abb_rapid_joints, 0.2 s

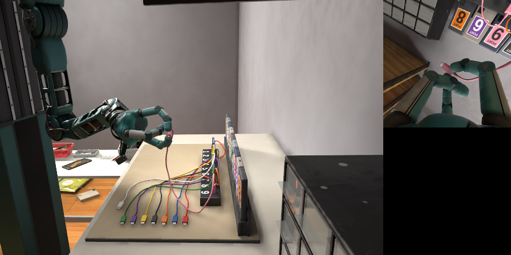R joints 16 -5 119 -56 -49 -40, 533 -193 220, 97 -24 -8, 25 96 9, 24, tips 0 30 106, 13 8 139, -14 8 139. Torso joints 731. Base. Camera 759 -858 436, -23 93 -27, 97 24 -3
MoveAbsJ [15.5,-5.3,119.0,-55.8,-48.7,-39.6], vmax, fine, tool0;
g_MoveTo 23.8;
Set_thumb [0.0,30.0,105.8];
Set_index [13.0,7.5,139.4];
Set_middle [-13.5,7.8,139.3];
Set_torso [730.8];
Set_base [0.0,0.0,0.0];

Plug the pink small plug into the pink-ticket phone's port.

MoveAbsJ [13.9,-4.3,118.7,-51.4,-51.8,-33.7], vmax, fine, tool0;
g_MoveTo 8.5;
Set_thumb [0.0,29.9,105.9];
Set_index [6.2,3.9,135.0];
Set_middle [-6.4,3.8,134.7];
Set_base [-0.1,0.0,0.0];
